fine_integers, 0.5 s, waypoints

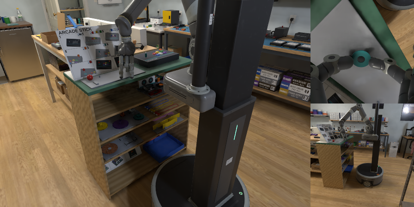R 521 150 910, 0 0 -100, -81 58 0, 27, tips 0 -28 158, 30 104 172, 0 22 160, -30 107 170. Base. Camera -544 697 1335, 72 -50 -49, -58 -82 -2
52080,15040,91044,14369,-27934,-16,2694,0,-2822,15803,3034,10423,17226,0,2202,16005,-3034,10695,17025,0,0,0

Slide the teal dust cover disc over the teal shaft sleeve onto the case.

56051,8541,97044,11279,-29288,-60,1225,0,-2508,15656,3034,10041,17347,0,1704,15771,-3034,10100,17375,45,0,1
